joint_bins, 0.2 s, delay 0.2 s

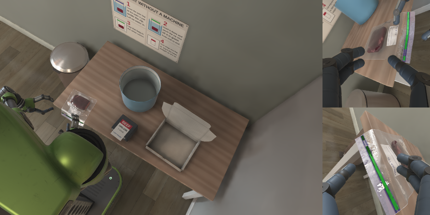R joints -68 2 46 56 -12 -7, 287 202 1, 65 67 -35, 63 -23 74, 72, tips 0 -45 145, 12 44 147, -12 44 147. L joints 69 -5 71 20 -103 -92, 294 335 80, 67 -66 -35, -63 -25 -74, 40, tips 0 29 146, 12 -28 146, -12 -28 146. Torso joints 801. Base. Camera 47 -403 1481, 39 11 -92, 50 -86 11

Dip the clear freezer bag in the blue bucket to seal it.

136 132 123 133 123 117 146 128 128 128 128 128 128 128 128 128 128 128 128 128 128 128 81 128 128 128 128 128 128 128 128 128 128 128 128 128
